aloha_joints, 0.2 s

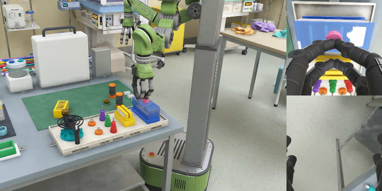R joints 0 -28 77 67 112 157 23, 442 -195 117, 0 0 -100, 1 100 0, 126, tips 18 -74 147, 18 74 147, -18 74 147, -18 -74 147. L joints 92 -20 80 52 123 144 -10, 63 602 114, 0 1 -100, -76 65 1, 0, tips 19 5 146, 18 -4 146, -18 -5 147, -18 5 146. Torso joints 696. Base. Camera -294 1670 650, 28 -86 -43, -94 -33 3
[1.613, -0.351, 1.393, 0.899, 2.150, 2.507, -0.168, 0.00, 0.019, 0.005, 0.146, 0.018, -0.004, 0.146, -0.018, -0.005, 0.147, -0.018, 0.005, 0.146, -0.009, -0.483, 1.341, 1.167, 1.955, 2.744, 0.400, 1.00, 0.018, -0.074, 0.147, 0.018, 0.074, 0.147, -0.018, 0.074, 0.147, -0.018, -0.074, 0.147, 0.696, 0.000, 0.000, 0.000]

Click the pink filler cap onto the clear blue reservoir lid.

[1.614, -0.349, 1.352, 0.918, 2.176, 2.478, -0.144, 0.00, 0.019, -0.033, 0.113, 0.018, 0.047, 0.093, -0.018, 0.046, 0.092, -0.018, -0.047, 0.092, -0.012, -0.484, 1.345, 1.164, 1.951, 2.746, 0.401, 1.00, 0.018, -0.074, 0.147, 0.018, 0.074, 0.147, -0.018, 0.074, 0.147, -0.018, -0.074, 0.147, 0.696, 0.000, 0.000, 0.000]
